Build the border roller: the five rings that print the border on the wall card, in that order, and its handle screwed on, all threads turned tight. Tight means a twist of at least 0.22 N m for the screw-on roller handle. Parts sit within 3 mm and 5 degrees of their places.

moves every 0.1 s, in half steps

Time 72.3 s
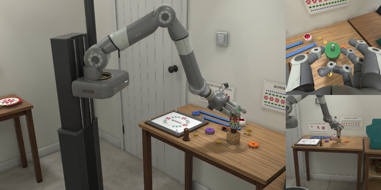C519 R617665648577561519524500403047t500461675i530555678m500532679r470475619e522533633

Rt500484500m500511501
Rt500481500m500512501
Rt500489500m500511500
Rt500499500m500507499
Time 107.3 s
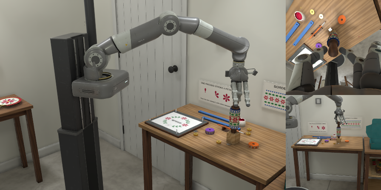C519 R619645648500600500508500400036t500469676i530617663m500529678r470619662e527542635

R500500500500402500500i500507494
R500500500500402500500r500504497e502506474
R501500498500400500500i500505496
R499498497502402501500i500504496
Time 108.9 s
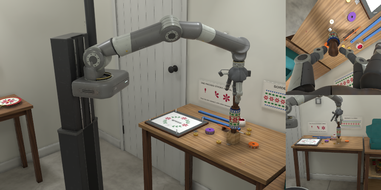C519 R619645649500600500508500600037t500469676i530625657m500529678r470622659e528547622

R498500499500406500500
R500498500500416500500
R500500500500428500500
R500500500500458500500
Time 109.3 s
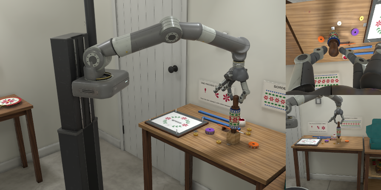C519 R619645648500600500442500581037t500469676i530625657m500529678r470622659e528548620

R500500500500486500500
hold
hold
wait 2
Rt500505500m500494500r500502498
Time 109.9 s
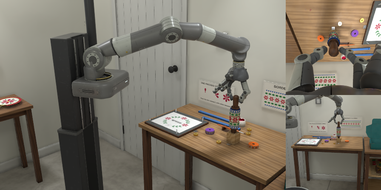C519 R619645648500600500440500580037t500469676i530625657m500529678r470622659e528548620

R498500499500502500500
Rt500505500
R500500500500506500500t500505500m500494500
R500500500500532500500t500507497i500497502m500487495r500502498e501504498
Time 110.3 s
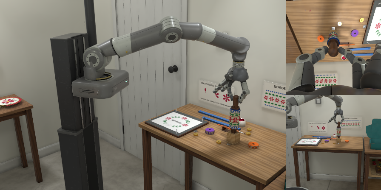C519 R619645648500600500442500581028t500473676i530625657m500525679r470621660e528548620

R500500500500560500500t500516494i500493506m500473489r500498501
R500500500500578500500t500522491i500493506m500465483r500494505
R500498500500590500500t500522491i500492506r500493506
R500498500500596500500t500523491i500492506m500465483r500494504
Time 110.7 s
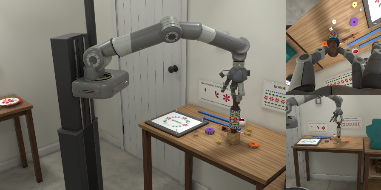C519 R619645649500600500495500600025t500474675i530617663m500522678r470615666e528547622

R500498500500598500500i500492506r500495504
R498498499500600500500i500492505r500495503e501494507
R498498499500600500500i500492505r500494504
R500498500500598500500i500492505
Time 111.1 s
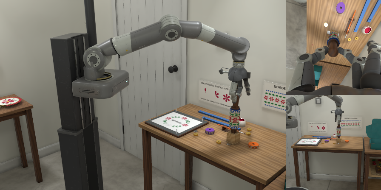C519 R619646648500600500566500575025t500474675i530607670m500522678r470608670e528546624

R500498500500598500500i500492505r500495503
R500498500500600500500i500492504
R498498499500596500500
R498498499500574500500
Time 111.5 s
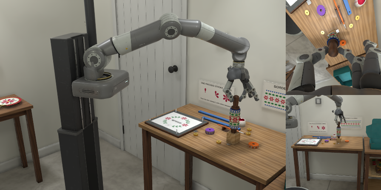C519 R619646648500600500600500509025t500474675i530598675m500522678r470603673e528544627

R500498500500548500500i500497501r500498501e500500500
R500498500500534500500
R500498500500532500500
R499498502500532500500
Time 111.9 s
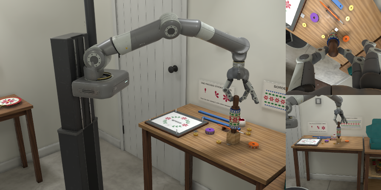C519 R619646648500600500597500477025t500474675i530595676m500522678r470602674e528544628

R500498500500532500500r500498501
R498498499500532500500
R498498499500532500500
R500498500500534500500
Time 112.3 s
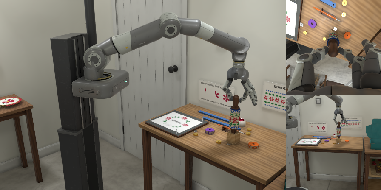C519 R619646648500600500590500456025t500474675i530595676m500522678r470600674e528544629

R500498500500534500500
R500498500500532500500
R500498500500534500500
R500498500500558500500
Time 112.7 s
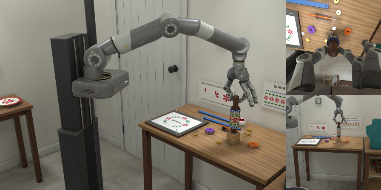C519 R619646648500600500573500431025t500474675i530595676m500522678r470600674e527543631

R500498500500586500500
R500498500500596500500
R499498502500598500500
R500498500500600500500e499498511
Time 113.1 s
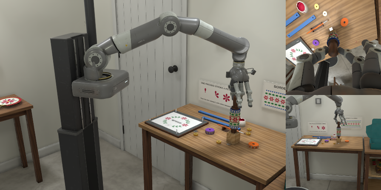C519 R619646648500600500520500402025t500474675i530595676m500522678r470600674e527542635

R500498500500600500500
R498498499500600500500
R498498499500600500500
R500498500500600500500
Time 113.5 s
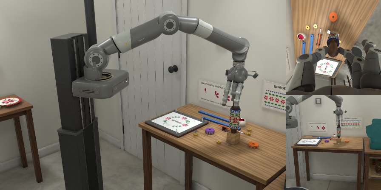C519 R619646648500600500437500422025t500474675i530595676m500522678r470600674e527542638

R500498500500598500500
R500498500498586499500
R500498500498572499500
R498498499500544500500
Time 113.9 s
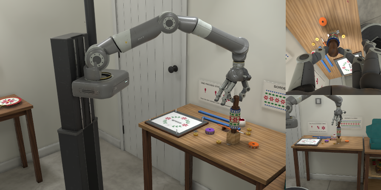C519 R619646649500600500403500478025t500474675i530595676m500522678r470600674e527542643

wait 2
R500498500
Rt500518493m500471487r500499500
Rt500507498m500488496
Rt500499500m500501500r500501500
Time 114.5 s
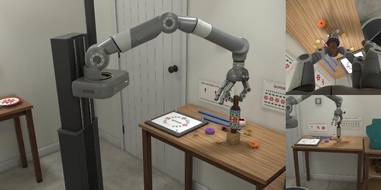C519 R619646649500600500401500484025t500474675i530595676m500523678r470599675e527542643

R500498500500498500500t500498500m500502500r500501500
R500500500500494500500t500497500m500503500
R500500500500472500500t500497500m500502500
R498500499500444500500t500497500m500502500
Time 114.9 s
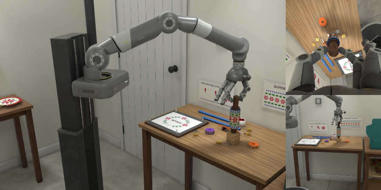C519 R619645649500600500403500474032t500471675i530595676m500526678r470600675e527542643

R498500499500420500500t500499500e500498478
R500500500500406500500i500505497m500502500r500504497
R501500498500402500500i500516491r500513492
R500500500502402501500t500499500i500517491r500519488
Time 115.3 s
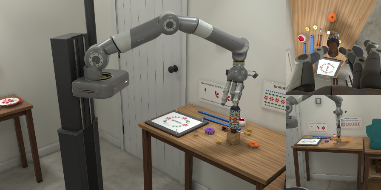C519 R619646648500600499442499419035t500470676i530600673m500528678r470604672e527542638

R499500502502402501500i500521487
R498500499501402498500i500515489r500510492
R498500499501400498500i500510492
R500498500500400500500i500505495r500505496e502506474
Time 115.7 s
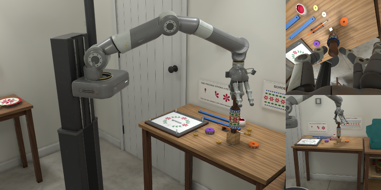C519 R619646649500600500525500403036t500469676i530622659m500529678r470618663e527542634

R501500498500402500500i500503497r500505496
R501500498500402500500r500505496
R500498500500400500500r500504496
R500498500500400500500
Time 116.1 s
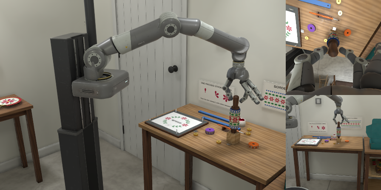C519 R619645649500600500585500448036t500469676i530624657m500529678r470622660e527543630

R500500500500402500500i500501500r500503497
R498500499500402500500r500505496
R498500499499402502500
R500500500499400502500r500503497
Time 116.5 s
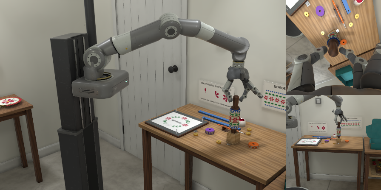C519 R619645649500600500598500522036t500469676i530625657m500529678r470625657e528544627

R500500500500400500500
R500500500500402500500e501510480
R498500499500402500500
R501500498500402500500
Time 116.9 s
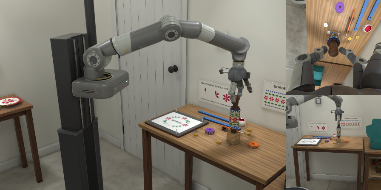C519 R619646648500600500554500584036t500469676i530625657m500529678r470625657e528546623

R500500500500400500500
R500500500500402500500
R500500500500404500500
R500500500500406500500
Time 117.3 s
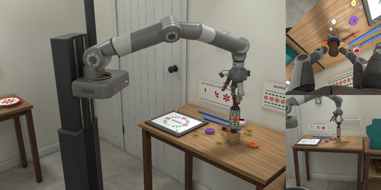C519 R619646648500600500491500600036t500469676i530625657m500529678r470625657e528547621

R500500500500414500500
R500500500500426500500
R500498500500454500500
hold
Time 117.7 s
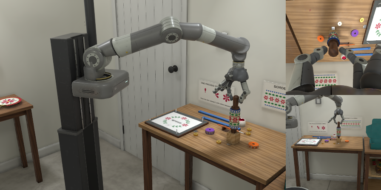C519 R619645649500600500440500580036t500469676i530625657m500529678r470625657e528548620

R500500500500498500500
hold
Rt500502500m500497499
Rt500504500m500494499
R501500498500502500500m500495500
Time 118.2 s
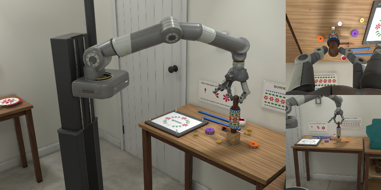C519 R619646649500600500440500580031t500471676i530625657m500526678r470625657e528548620

Rt500504500m500496500
R498500499500504500500t500504500m500501500
R498500499500526500500t500502500m500495499e501500498
R500500500500554500500t500510496i500496503m500481493r500495505
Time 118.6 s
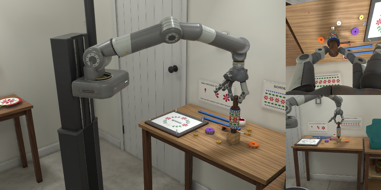C519 R619646648500600500453500588028t500473676i530625657m500525678r470625657e528548620

R500500500500576500500t500518493i500493506m500468486r500493506
R500500500500588500500t500522491i500493506m500465484r500493506
R500498500500594500500t500522491i500492506m500465484r500492506e502498505
R500498500500598500500i500492506r500492506
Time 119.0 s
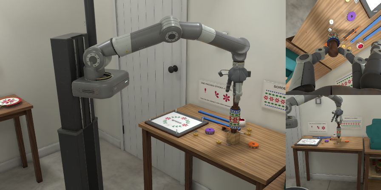C519 R619646649500600500520500598025t500474675i530616664m500522677r470616664e528548622

R501498498500600500500t500522491i500492506r500492506
R500498500500598500500i500492505r500492505
R500498500500578500500i500492505r500492505
R498498499500552500500i500492505r500492505
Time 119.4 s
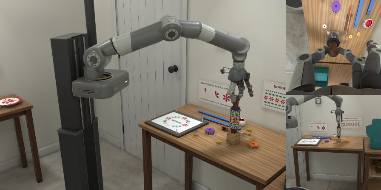C519 R619646649500600500575500566025t500474675i530606671m500522677r470606671e528546624

R498498499500536500500i500492505r500492504
R498498499500532500500
R500498500500532500500
R500500500500494500500i500499500r500495502
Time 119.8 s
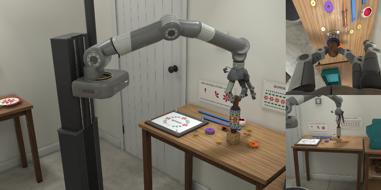C519 R619646648500600500588500548025t500474675i530600675m500522677r470599674e528546625

hold
hold
Ri500498501
hold
R498500499500504500500i500497501
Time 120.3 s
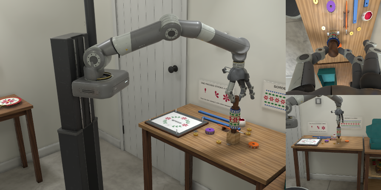C519 R619646649500600500584500554025t500475675i530599675m500522677r470595676e528546625

R498500499500530500500
R500500500500558500500
R500500500500580500500i500498501
R500500500500594500500
